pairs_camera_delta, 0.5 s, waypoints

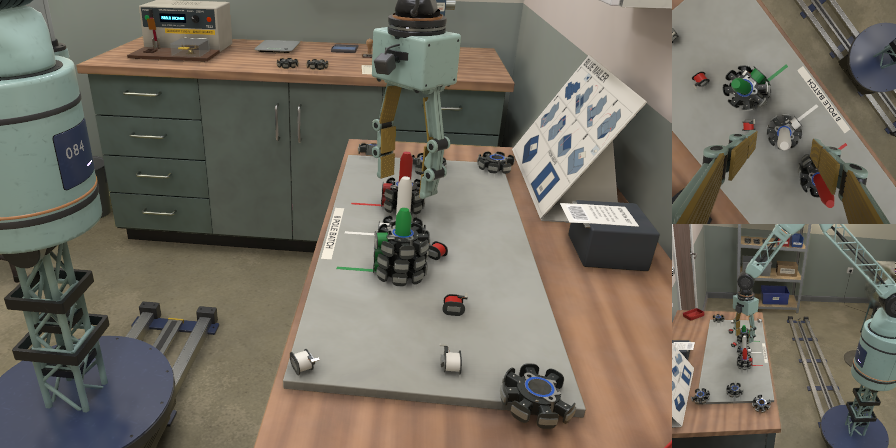R 123 -86 1021, -1 89 46, -61 -37 70, 95. Base. Camera 1384, 1 -89 -46

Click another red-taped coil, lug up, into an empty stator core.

position x=+51 y=-1 z=-49 rotation rx=+0.0 ry=-6.4 rz=-3.0 grip=+1 | base forward=+0 left=+0 turn_left=+0.0
